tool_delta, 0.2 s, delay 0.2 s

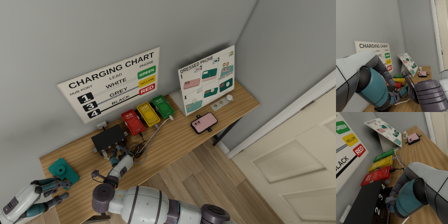R -175 880 282, -41 52 75, 90 9 43, 0, tips 21 46 152, 24 77 154, 9 56 78. L -306 711 74, 63 71 32, -25 58 -78, 8, tips 22 -37 153, 24 -78 155, 9 -54 93. Base. Camera 926, 8 86 51, 100 -9 0

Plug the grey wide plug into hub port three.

R504500507501500499501t503513496i502487496m500499501 L499500500500500500499t500500500i500500500m500500500 B500500500
